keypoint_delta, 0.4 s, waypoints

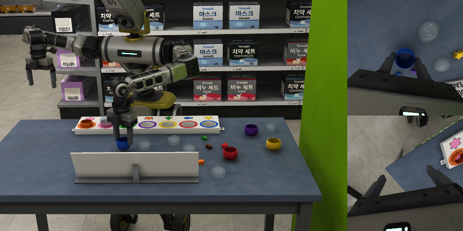R -595 606 1876, 0 100 0, 94 0 -35, 110. L -208 727 1534, 0 100 0, 83 0 -55, 52. Base. Camera 779, -1 38 92, 100 2 0

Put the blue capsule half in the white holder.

R500500499500500500501500500 L569460540498500502506500498
